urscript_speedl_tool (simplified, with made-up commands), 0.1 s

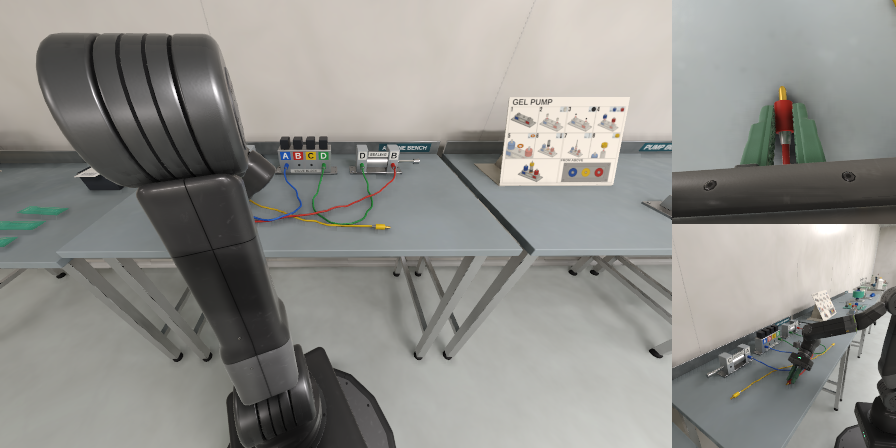R -356 400 527, -72 68 11, 15 0 99, 14. Base. Camera 416, 0 63 77, 100 0 0

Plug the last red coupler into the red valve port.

speedl(in_tool([0.048, 0.019, -0.068, -0.26, 0.00, 0.24]), a=5)
rq_move(254)
set_base([0.000, 0.000, 0.00])
